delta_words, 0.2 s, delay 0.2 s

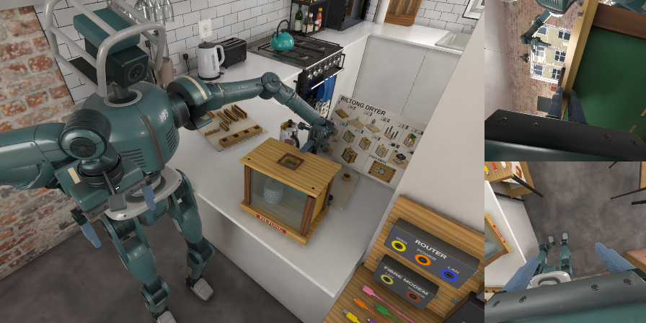R -235 461 360, 0 100 0, -68 0 -73, 110. L 220 662 827, -60 -5 -80, -2 100 -4, 11. Base. Camera 899, 0 65 76, 100 0 0

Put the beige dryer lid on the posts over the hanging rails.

R right 1 L right 1 down 6 tipaway 2 close 11 B500500500
